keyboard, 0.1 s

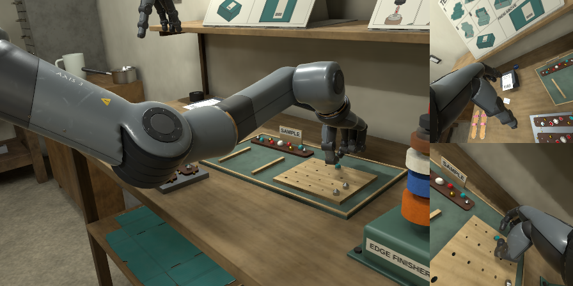R 240 357 788, 0 100 0, 74 0 68, 8, tips 17 29 108, 25 64 109, 6 44 74, -13 40 66. L -140 68 989, 0 100 0, -57 0 -82, 96, tips 17 13 122, 29 -106 123, 6 -107 125, -18 -107 121. Camera 392, -3 35 94, 100 8 0

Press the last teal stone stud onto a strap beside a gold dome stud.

-
